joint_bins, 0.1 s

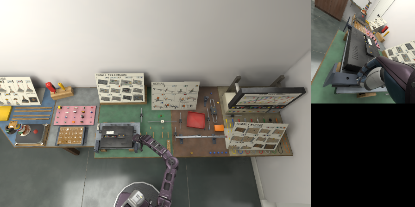R joints 80 3 -101 70 97 -40 -18, 492 170 867, -4 0 -100, 18 98 0, 1, tips 13 32 104, 21 47 105, 5 44 106, -8 35 51, -18 33 47. Torso joints 661. Base. Camera 141 -98 2472, 41 13 -90, 33 -95 1

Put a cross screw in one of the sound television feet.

127 127 128 127 128 128 127 0 128 128 128 128 128 128 128 128 128 128 128 128 128 128 128 128 128 128 128
